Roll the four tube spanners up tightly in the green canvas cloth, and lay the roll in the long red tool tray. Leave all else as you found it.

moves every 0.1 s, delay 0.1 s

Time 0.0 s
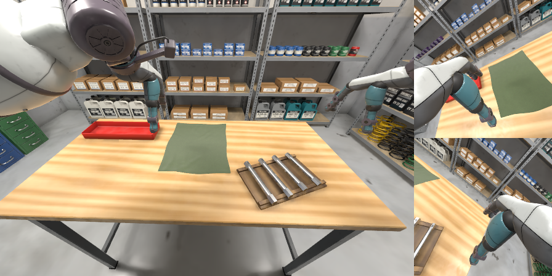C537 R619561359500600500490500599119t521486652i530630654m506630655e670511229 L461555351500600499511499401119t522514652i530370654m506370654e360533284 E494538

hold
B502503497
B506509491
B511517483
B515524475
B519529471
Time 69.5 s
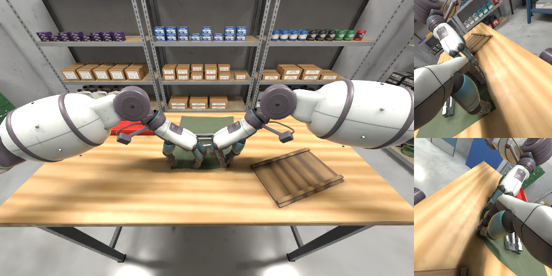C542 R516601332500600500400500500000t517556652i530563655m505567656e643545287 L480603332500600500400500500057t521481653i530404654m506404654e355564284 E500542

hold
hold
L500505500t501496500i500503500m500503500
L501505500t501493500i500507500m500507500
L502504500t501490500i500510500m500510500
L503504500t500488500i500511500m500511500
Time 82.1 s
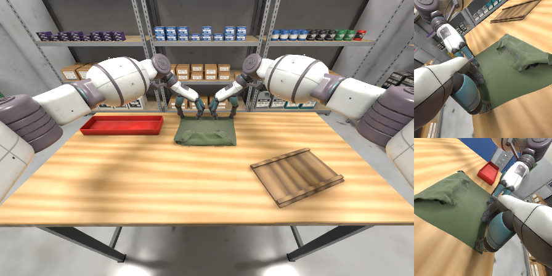C542 R521603406500600500400500500056t521520653i530596655m506596654e606546317 L478603406500600500400500500057t521481653i530404655m506404654e392550317 E500542

R500506500 Lt500499500
Ri500499500
Rt501500500
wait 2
R500506501t501504500i500496500m500497500 Lt500496500i500503500m500503500
R498506501t501508500i500493500m500493500 L501506501500500500500t500493500i500507500m500507500
R497506501500500501500t501511500i500489500m500490500 L502506501t500489500i500510500m500510500
R497506501t501512500i500487500m500489500 L503506500t500488500i500512500m500511500
R497507501t500512500i500492500m500495500 L504507500t500488500i500512500m500505500
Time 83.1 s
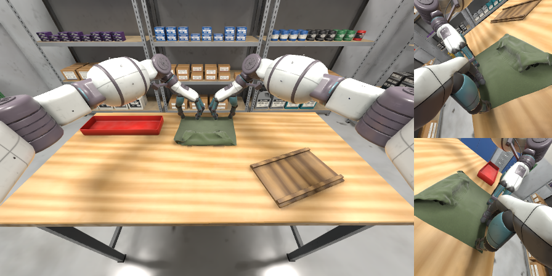C542 R520603406500600500400500500047t521523653i530592655m506590654e606546317 L479603406500600500400500500049t521478653i530408655m506410654e392551317 E500542

R496507501i500495500m500495500 L503507501t500490500i500505500m500505500
R496507501t500505499i500495499 L502507501t500496500i500506500m500503500
R496507501t500502499i500497499m499500500 L502507501t500495499m500503500
R496506501t501512497i500491498m500498499 L503507501t501490498i500509498m500502499
R496506501t502522495i500486496m500495498 L503506501t502480495i500514496m500505498
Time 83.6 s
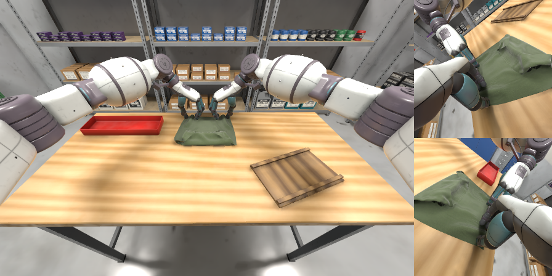C542 R519603406500600500400500500033t521529653i530583655m506582654e605546318 L480603406501600500400501500031t521469654i530416655m506418654e393551317 E500542

R496506501t503528492i500482495m501492497 L502506501t502479494i500516495m500507498
R497505501t502519494 L502506501t501486496i500512497m500505499
R499504500t501506498i500492498m500496499 Lt500498500i500505499
Rt499497502i499497500m500499501 Lt499505502i500500501m500500501
Rt499494503i500499501m500501502 Lt499507502i500499501
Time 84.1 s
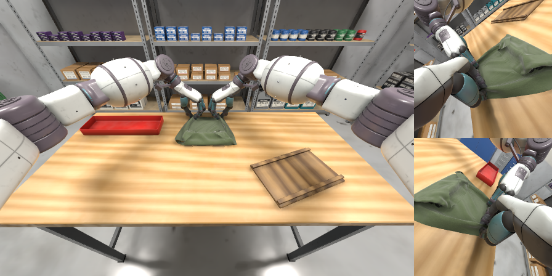C542 R517603406499600500400499500000t523553647i530571652m506575651e605546317 L482604406501600500400501500000t523448648i530430652m506425652e394551317 E500542

Rt499492503i500500501 Lt499507503i500498502
Rt499494503m500500501 L500504501t500506502m500499501
Rt500495502i500501501 Lt500505502i500497501m500499501
Rt500496502i500502501 Li500497501m500500501
Rt500499501i500499500m500499500 Lt500501501i500499501m500501501
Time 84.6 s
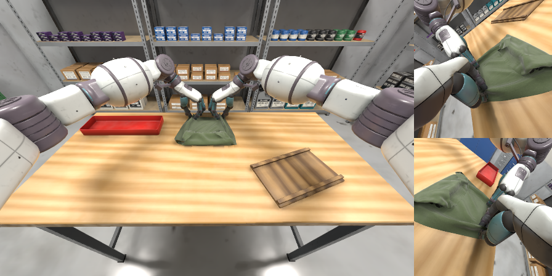C542 R517603406499600500400499500006t522547651i530571653m506575654e605547318 L482603406501600500400501500007t522454651i530430653m506425653e394551318 E500542

R499505501t501507498i500494498m500496499 L500505501t501493498i500505499m500504499
R498505501t502516494i500488496m500493498 L501505501t502484495i499511497m500507498
R497505500t502518493i499487495m500493497 L502505501t502481493i499513495m500507497
R496504500t502516494m500495498 L502504501m500505498
R496504500i499489496m500497499 L502504501t502484494i500512495m500503499
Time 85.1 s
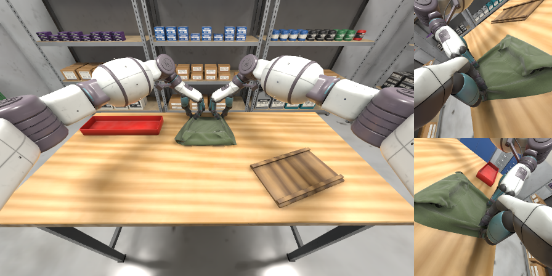C542 R516603406499600500400499500000t522550650i530568652m506568651e604547318 L483603406501600500400501500000t522450650i529432653m506432651e394551318 E500542

R497505501t502516494 L503504501
Ri500488496m500498500 Lt502483494m500502500
Rt502517494m500498500 Li499513496
Ri500487496
Rt502518493i500487495m500498499 Lt502482493i499514495m500501500
